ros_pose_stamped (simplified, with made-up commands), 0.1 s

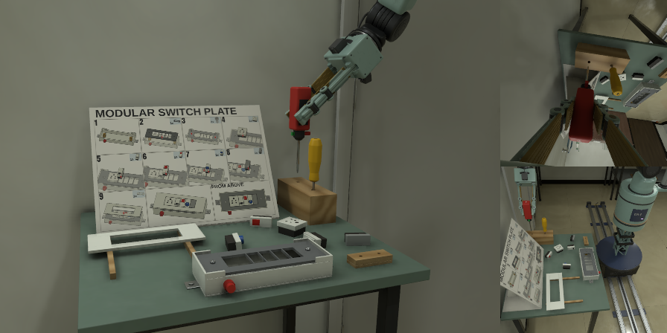R 312 -813 250, 72 1 -69, -1 100 0, 41. Camera 812 219 344, -33 -92 -20, -94 33 1
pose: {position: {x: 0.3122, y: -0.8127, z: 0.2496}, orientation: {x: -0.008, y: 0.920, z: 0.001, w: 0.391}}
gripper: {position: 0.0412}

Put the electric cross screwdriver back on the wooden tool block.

pose: {position: {x: 0.3123, y: -0.8123, z: 0.2393}, orientation: {x: -0.004, y: 0.921, z: -0.004, w: 0.389}}
gripper: {position: 0.0302}
